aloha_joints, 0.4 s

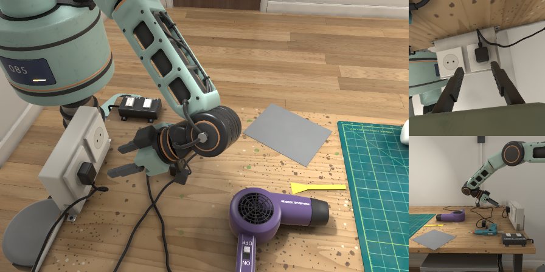R joints -56 79 -9 46 -25 104 -34, 477 386 120, -1 -86 -51, 100 -1 1, 51. Torso joints 167. Camera 845 628 629, -67 -11 -74, -14 99 -2
[-0.976, 1.387, -0.158, 0.797, -0.437, 1.811, -0.586, 0.64, 0.167]

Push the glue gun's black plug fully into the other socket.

[-1.019, 1.399, -0.073, 0.651, -0.297, 1.822, -0.453, 0.64, 0.167]
